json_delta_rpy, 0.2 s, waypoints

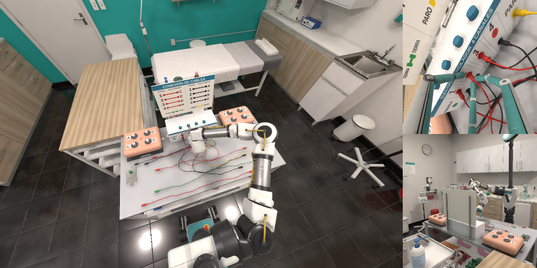R 721 -97 89, 74 3 -67, -67 -3 -74, 25, tips 0 -20 199, 9 16 200, -8 16 200. Base. Camera 143 -26 975, 53 -15 -84, -27 -96 0

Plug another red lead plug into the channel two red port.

{"arm": {"position": {"x": -6.8, "y": -0.7, "z": -2.3}, "rotation": {"roll": 0.1, "pitch": -0.5, "yaw": -0.1}, "grip": 0.15, "thumb": {"thumb_x": 0.0, "thumb_y": -4.0, "thumb_z": 0.0}, "index": {"index_x": 2.0, "index_y": -1.0, "index_z": 0.0}, "middle": {"middle_x": -1.7, "middle_y": -1.5, "middle_z": 0.0}}, "base": {"forward": 0.1, "left": 0.0, "turn_left": 0.0}}
